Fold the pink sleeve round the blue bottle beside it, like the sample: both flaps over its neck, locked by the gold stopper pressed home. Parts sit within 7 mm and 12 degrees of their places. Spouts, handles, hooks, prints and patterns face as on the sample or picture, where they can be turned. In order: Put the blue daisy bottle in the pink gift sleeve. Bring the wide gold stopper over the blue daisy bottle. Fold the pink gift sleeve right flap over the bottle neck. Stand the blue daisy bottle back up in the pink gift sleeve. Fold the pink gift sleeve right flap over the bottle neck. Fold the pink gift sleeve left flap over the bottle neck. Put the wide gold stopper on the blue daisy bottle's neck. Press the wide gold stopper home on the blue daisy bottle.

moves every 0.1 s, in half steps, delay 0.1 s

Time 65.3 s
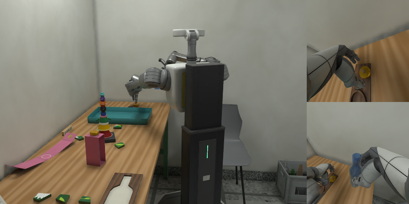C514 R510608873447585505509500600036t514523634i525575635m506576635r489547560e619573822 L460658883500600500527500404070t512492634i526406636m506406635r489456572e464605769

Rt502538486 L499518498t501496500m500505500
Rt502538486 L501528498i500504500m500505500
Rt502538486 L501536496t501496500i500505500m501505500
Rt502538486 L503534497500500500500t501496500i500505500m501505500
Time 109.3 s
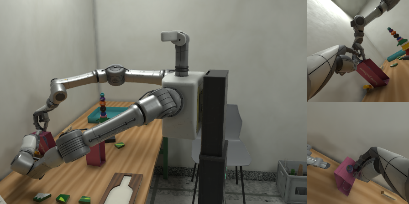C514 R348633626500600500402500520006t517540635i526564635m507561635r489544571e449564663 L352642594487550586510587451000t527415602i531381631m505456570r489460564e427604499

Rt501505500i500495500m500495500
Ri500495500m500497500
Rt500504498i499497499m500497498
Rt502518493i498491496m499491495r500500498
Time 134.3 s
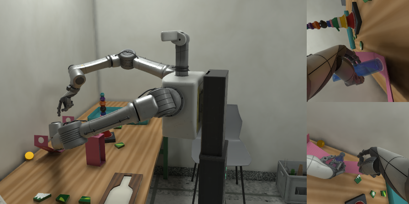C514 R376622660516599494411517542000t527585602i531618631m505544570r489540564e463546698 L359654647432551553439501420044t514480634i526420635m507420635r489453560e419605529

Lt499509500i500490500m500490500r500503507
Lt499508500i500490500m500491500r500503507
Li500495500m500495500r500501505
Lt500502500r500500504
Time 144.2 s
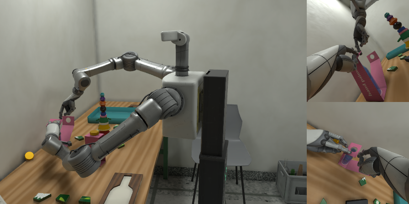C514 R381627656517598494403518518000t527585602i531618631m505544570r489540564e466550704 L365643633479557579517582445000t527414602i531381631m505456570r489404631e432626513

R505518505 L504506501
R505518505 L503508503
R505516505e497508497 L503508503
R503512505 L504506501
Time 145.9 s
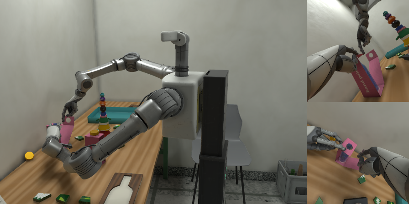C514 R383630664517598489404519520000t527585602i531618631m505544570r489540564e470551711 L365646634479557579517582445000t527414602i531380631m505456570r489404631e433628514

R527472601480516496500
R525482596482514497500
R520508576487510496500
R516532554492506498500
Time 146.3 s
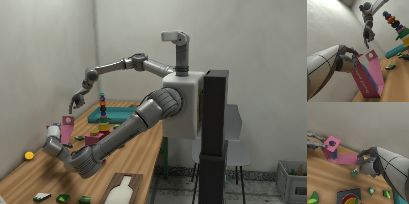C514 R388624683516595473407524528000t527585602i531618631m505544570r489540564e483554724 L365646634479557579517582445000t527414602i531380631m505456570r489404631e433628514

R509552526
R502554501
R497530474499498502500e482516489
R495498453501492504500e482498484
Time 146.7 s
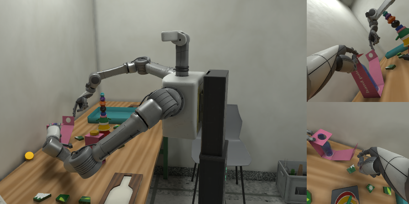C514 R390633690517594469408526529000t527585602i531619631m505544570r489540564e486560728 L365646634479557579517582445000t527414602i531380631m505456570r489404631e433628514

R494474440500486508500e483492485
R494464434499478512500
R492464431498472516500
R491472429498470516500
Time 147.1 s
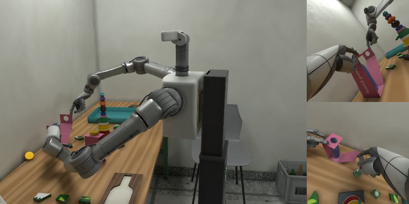C514 R388630679514594470404521520000t527585602i531619631m505544570r489540564e483558725 L365646634479557579517582445000t527414602i531380631m505456570r489404631e433628514

R487482430498470516500
R487492436498472516500
R491498445498476514500
R494500457499484510500
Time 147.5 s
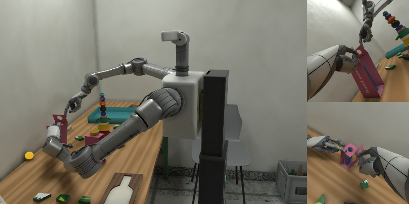C514 R385626664510596472400509497000t527585602i531619631m505544570r489540564e480561723 L365646634479557579517582445000t527414602i531380631m505456570r489404631e433628514

R497502466498492506500
R498500477
R501500484
R501502488500500500500
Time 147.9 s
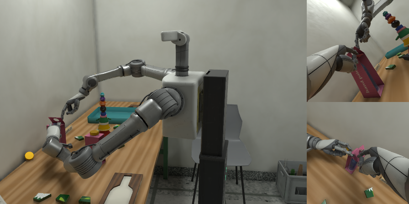C514 R383627657507596472401504490000t527585602i531619631m505544570r489540564e477563721 L365646634479557579517582445000t527414602i531380631m505456570r489404631e433628514

R500504492
hold
hold
hold
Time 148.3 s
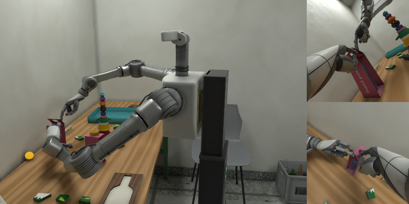C514 R383628655507596472401504490000t527585602i531619631m505544570r489540564e476564720 L365646634479557579517582445000t527414602i531380631m505456570r489404631e433628514

R502500499 L504496501
L506492500
L511492499
L516494496
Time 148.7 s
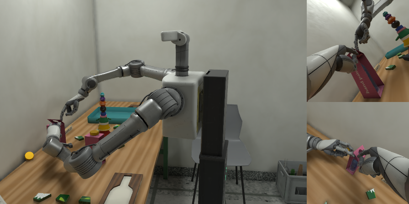C514 R383628655507596472401504490000t527585602i531618631m505544570r489540564e476564720 L365646634479557579517582445000t527414602i531381631m505456570r489404631e433628514

L522498496
L524498496
R502500499 L521498498
L515498498
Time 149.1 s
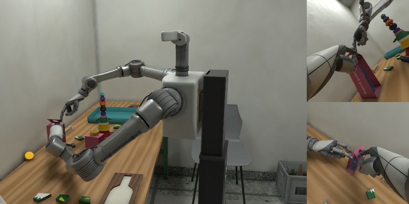C514 R383628655507596472401504490000t527585602i531619631m505544570r489540564e476564720 L370645633479557579517582445000t527414602i531381631m505456570r489404631e435629511

R502502499
R502504499
R502506499
R502506499
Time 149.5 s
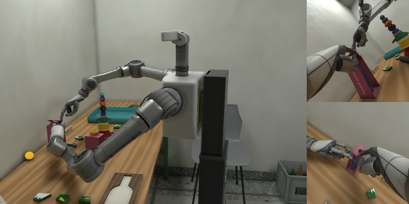C514 R383629655507596472401504490000t527585602i531619631m505544570r489540564e476564720 L371646633479557579517582445000t527414602i531381631m505456570r489404631e436630511

hold
hold
hold
R502500499
R502504499
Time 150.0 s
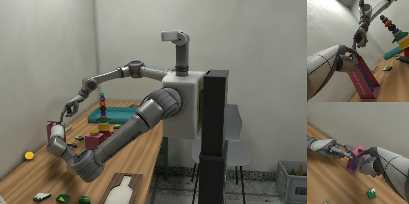C514 R383630655507596472401504490000t527585602i531619631m505544570r489540564e476565720 L371646633479557579517582445000t527414602i531381631m505456570r489404631e436630511

R502506499
R502506499
R504506499
R504506499
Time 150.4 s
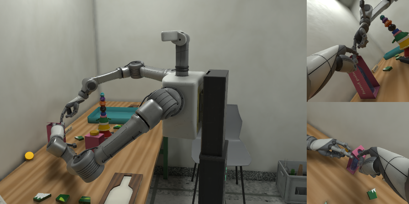C514 R383631655507596472401504490000t527585602i531619631m505544570r489540564e476565719 L371646633479557579517582445000t527414602i531381631m505456570r489404631e436630511

hold
hold
hold
R502500501
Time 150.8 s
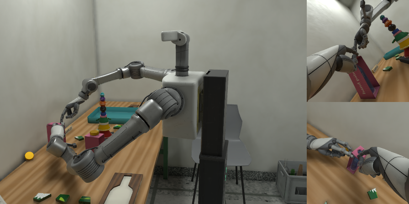C514 R383632655507596472401504490000t527585602i531619631m505544570r489540564e476566719 L371646633479557579517582445000t527414602i531381631m505456570r489404631e436630511

R502502501e495498495
Re495498495
R502500499 L502498499
Ri500499501 L504498495
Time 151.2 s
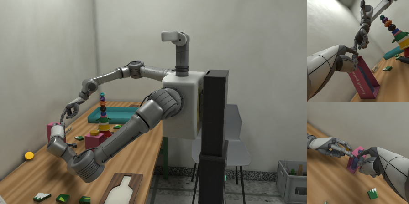C514 R383632655507596472401504490000t527585602i531619631m505544570r489540564e475565719 L371646633479557579517582445000t527414602i531381631m505456570r489404631e436630511

L502498486
L499500468
Ri499500500 L495504453
L493506450
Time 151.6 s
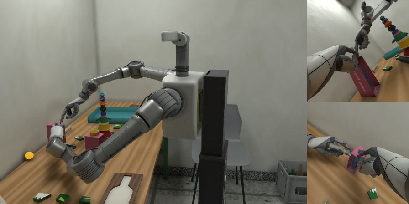C514 R383632655507596472401504490000t527585602i532619631m505544570r489540564e475565719 L370646630479557579517582445000t527414602i531381631m505456570r489404631e437629508

L493506459
L496504476
Ri499499500
hold
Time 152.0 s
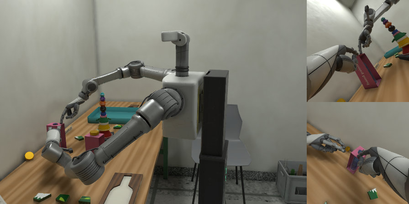C514 R383632655507596472401504490000t527585602i532620631m505544570r489540564e475565719 L369647621479557579517582445000t527414602i531381631m505456570r489404631e438628502

Ri498499500
Ri498498500 Lt500501501
Lt498507509i497501501m501500501r500501500
Lt493529525i493503502m501500502r499518496
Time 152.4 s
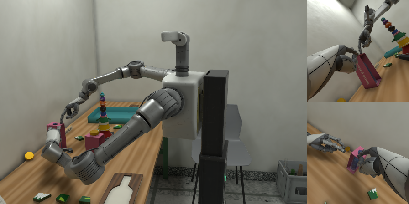C514 R383632655507596472401504490000t527585602i530619630m505544570r489540564e475565719 L369647621479557579517582445000t527414603i531381631m505456570r489404631e438628502

Ri499497501 Lt487559532i490505503m501499504r499543477
Ri500498501 Lt485578522i489506502m501497507r500548452
Lt489565506m501499506r501528449
Ri500496502 Lt494539497m500498505r501508468
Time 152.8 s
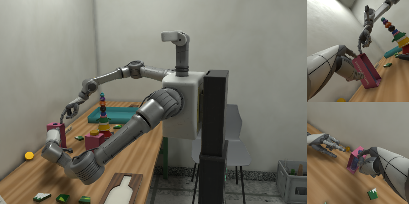C514 R383632655507596472401504490000t527585602i530619630m505544570r489540564e475565719 L369647621479557579517582445034t515471636i520385634m507455574r488449605e438628502

Lm500498503
Ri499497502 Lr501500496
hold
hold
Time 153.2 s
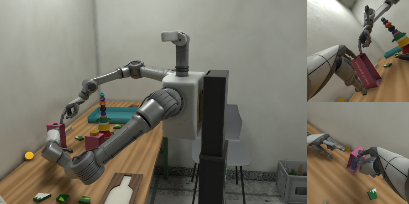C514 R383632655507596472401504490000t527585602i531618631m505544570r489540564e475565719 L369647621479557579517582445073t509510633i517388634m507453580r489457572e438628502

Ri499499500
hold
hold
Ri500498500
hold
hold
Ri499498501
Ri499497501
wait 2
Ri499497502
hold
Ri499498501
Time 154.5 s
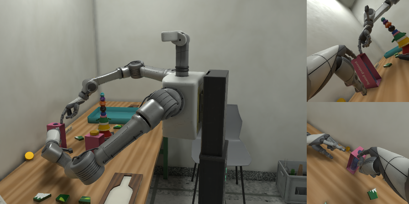C514 R383632655507596472401504490000t527585602i531618631m505544570r489540564e475565719 L369647621479557579517582445073t509510633i517388634m507453580r490457571e438628502

hold
hold
Ri499499501
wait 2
Ri499500500
hold
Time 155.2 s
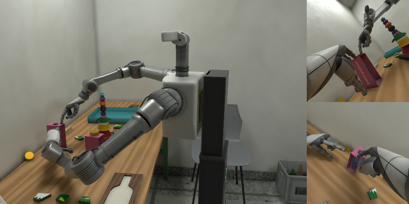C514 R383632655507596472401504490000t527585602i531618632m505544570r489540564e475565719 L369647621479557579517582445073t509510633i517388634m507453580r490457571e438628502

hold
Ri499500499
hold
Ri498499500
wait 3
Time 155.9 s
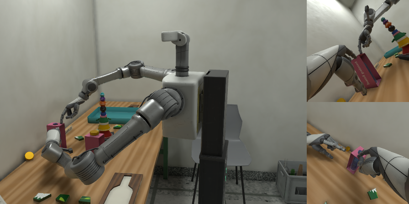C514 R383632655507596472401504490000t527585602i530619631m505544570r489540564e475565719 L369647621479557579517582445073t509510633i517388634m507453580r490457571e438628502

hold
Ri500499501
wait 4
Ri499499500
hold
hold
Ri499498500
hold
hold
Ri499497501
Ri500498501
hold
Ri499497502
hold
Ri499497501
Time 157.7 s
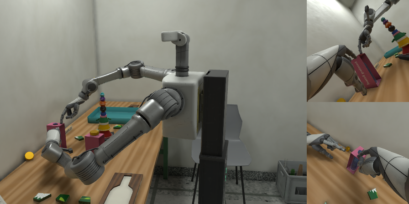C514 R383632655507596472401504490000t527585602i531619631m505544570r489540564e475565719 L369647621479557579517582445073t509510633i517388634m507453580r490457571e438628502

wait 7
Ri500498501
hold
hold
Ri499498501
hold
hold
hold
hold
hold
hold
Ri498498501
hold
hold
hold
Ri499499500
hold
hold
hold
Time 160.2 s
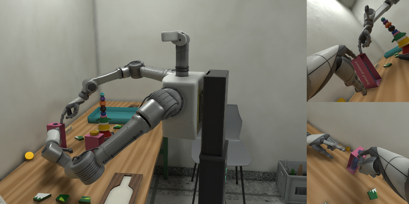C514 R383632655507596472401504490000t527585602i531619631m505544570r489540564e475565719 L369647621479557579517582445073t509510633i517388634m507453580r490457571e438628502

Ri500499500
hold
hold
hold
Ri499498501
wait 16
Ri499498501
hold
hold
hold
hold
Ri499499501
hold
hold
hold
hold
hold
hold
Ri499499500
hold
hold
hold
hold
hold
Ri499499500
hold
hold
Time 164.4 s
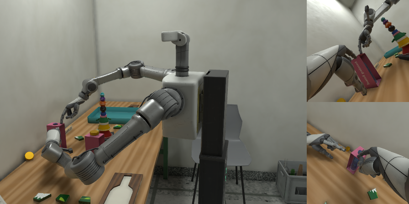C514 R383632655507596472401504490000t527585602i531619631m505544570r489540564e475565719 L369647621479557579517582445073t509510633i517388634m507453580r490457571e438628502

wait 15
Ri499499501
hold
hold
hold
hold
hold
Ri499500500
hold
hold
hold
Ri499499500
hold
hold
Ri499498500
hold
hold
Ri499497501
Ri500498501
hold
Ri500496502
Ri499497502
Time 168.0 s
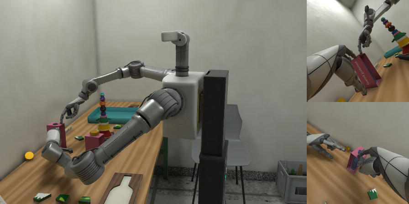C514 R383632655507596472401504490000t527585602i531619630m505544570r489540564e475565719 L369647621479557579517582445073t509510633i517388634m507453580r490457571e438628502

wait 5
Ri499498500
hold
hold
hold
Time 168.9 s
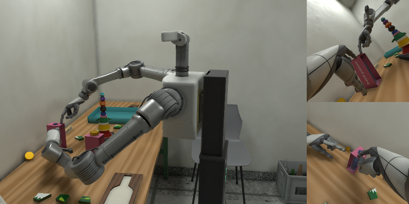C514 R383632655507596472401504490000t527585602i531619631m505544570r489540564e475565719 L369647621479557579517582445073t509510633i517388634m507453580r490457571e438628502

Ri500498501
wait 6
Ri499497501 L497498497498496491500t500495501i499508502
L490496491497492482500t501492501i499512502
L485494487495488474500t502490500i500513501
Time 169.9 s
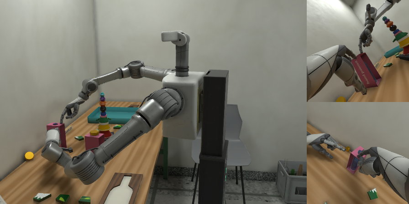C514 R383632655507596472401504490000t527585602i531619631m505544570r489540564e475565719 L368647621480559579522581445068t509507634i516393635m507453580r490457571e438627502

L480494484492486469500t502490500i500511500
L480494484493484467500t502491500i500510500
Ri499498501 L478496481493482467500t502491500i500510500
L480494484494482469500t502490500i500504500
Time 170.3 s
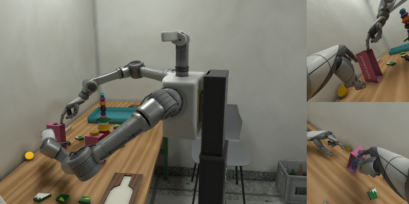C514 R383632655507596472401504490000t527585602i531618631m505544570r489540564e475565719 L364647617487566574545570445047t511494634i516408636m507453580r490457571e436622499

L479494486494482469500t501491500i500504500
L479498486494482469500t501497500
L479498486497480468500t500502500i500501500
L480498484496478470500t500494499i501508499m500500499r500500499
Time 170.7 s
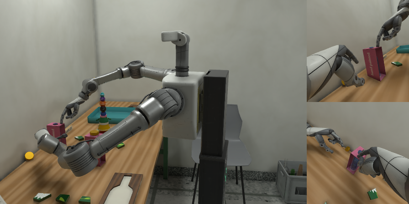C514 R383632655507596472401504490000t527585602i531618631m505544570r489540564e475565719 L359647614494571570567555450036t513486634i516413636m507453580r490457571e433616498

L479498486496478470500t500501500i500501500m499500500r499500500
L479498488498478470500t500499500m500500501
Ri499498501 L478500490499476473500r500500501
L480500490499474473500t500499500
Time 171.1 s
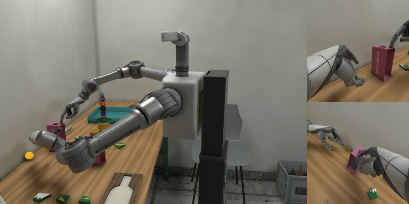C514 R383632655507596472401504490000t527585602i531618631m505544570r489540564e475565719 L354647610499573568585536462035t513485634i516415636m507453580r489457571e432613498

L482504491499474473500e492496514
L480504490499474475500e491496516
L480504490499472475500
L481506493501472475500
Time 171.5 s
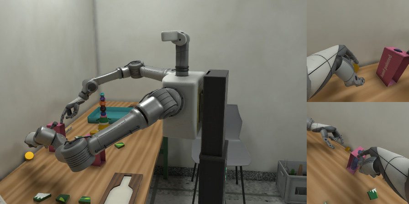C514 R383632655507596472401504490000t527585602i531618631m505544570r489540564e475565719 L349648608501573568596518480034t513484634i516415636m507453581r489457572e431613500

L483506495502472478500
L483508495502470480500
L484508498502468480500
Ri499499500 L486510498503468482500
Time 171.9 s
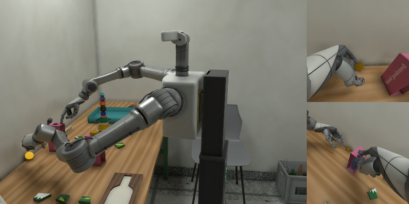C514 R383632655507596472401504490000t527585602i531618631m505544570r489540564e475565719 L345650607499572570600500502034t513484634i516415636m507453581r489457572e430616504

L485510500502466484500
L485510500502466484500
L487510503502466484500
L488512505504466487500e494514542
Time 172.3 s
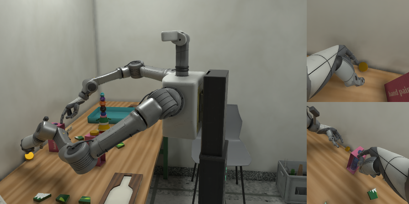C514 R383632655507596472401504490000t527585602i531619631m505544570r489540564e475565719 L341653607491571570596487526034t513484634i516415636m507453581r489457572e430621510

L488514505503464488500
L488514505501464488500
L489512509503464488500
L491512510503464490500
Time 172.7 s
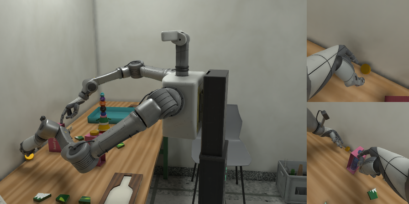C514 R383632655507596472401504490000t527585602i531619631m505544570r489540564e475565719 L338656608479571568584477549034t513484634i516415636m507453581r489457572e430624519

L491514510502464492500
L492516512502464492500
L492516512502464492500e495504563
L495512511502468494500e493498554
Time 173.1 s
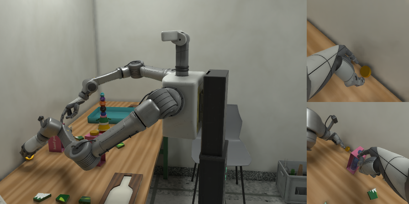C514 R383632655507596472401504490000t527585602i531619631m505544570r489540564e475565719 L335659610467571562566470569034t513484634i516415636m507453581r489457572e430627530

L495508509501476496500
L499504504501488498500
L501500502500496500500
hold
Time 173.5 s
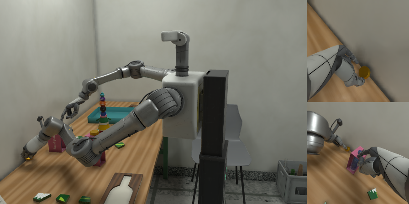C514 R383632655507596472401504490000t527585602i531619631m505544570r489540564e476565719 L333661611460571558555468577034t513484634i516415636m507453581r489457572e429627538

hold
hold
hold
L501498496
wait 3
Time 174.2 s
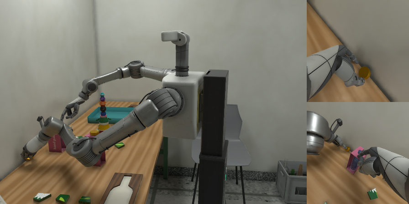C514 R383632655507596472401504490000t527585602i531619631m505544570r489540564e476565719 L333661611459571557554468578034t513484634i516415636m507453581r489457572e429627538

L495510509
L488520520
L487520523
L491518518
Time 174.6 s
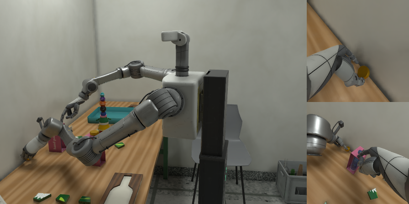C514 R383632655507596472401504490000t527585602i531619631m505544570r489540564e475565719 L332664613460571558555468578034t513484634i516415636m507453581r489457572e429627541

L494514515
L495510509
L496506505500500500500
L499504504
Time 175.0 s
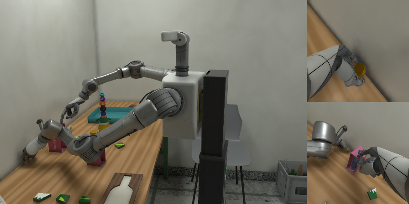C514 R383632655507596472401504490000t527585602i531619631m505544570r489540564e476565719 L330667616460571557555468578034t513484634i516415636m507453581r489457572e429627546

hold
Ri499498501
hold
hold
